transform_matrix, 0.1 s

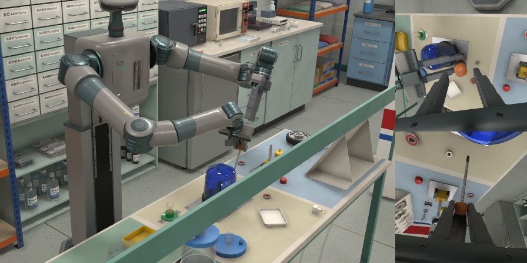R 598 154 180, -20 62 -76, -97 -23 7, 26. L 591 216 288, 4 -46 -89, -24 86 -45, 52. Base. Camera 1623 -1442 1020, -57 73 -38, 78 63 3
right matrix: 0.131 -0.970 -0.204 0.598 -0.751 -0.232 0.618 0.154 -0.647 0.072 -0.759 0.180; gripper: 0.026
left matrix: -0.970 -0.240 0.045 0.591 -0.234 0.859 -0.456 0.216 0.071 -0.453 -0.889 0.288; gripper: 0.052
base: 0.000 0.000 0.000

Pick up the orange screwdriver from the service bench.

right matrix: 0.131 -0.970 -0.205 0.598 -0.751 -0.232 0.618 0.154 -0.647 0.073 -0.759 0.181; gripper: 0.000
left matrix: -0.970 -0.240 0.044 0.592 -0.233 0.859 -0.456 0.208 0.071 -0.453 -0.889 0.274
